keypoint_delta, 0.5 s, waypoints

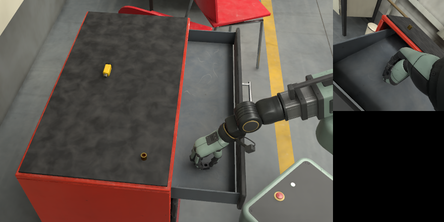R 127 1016 667, 0 100 0, -99 0 -14, 19, tips 15 29 124, 21 63 125, 4 63 125, -12 57 122. Camera 1032, 0 75 66, 100 0 0

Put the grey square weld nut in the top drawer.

R500500500512500502487500498t500494501i500507500m500507500r500511500
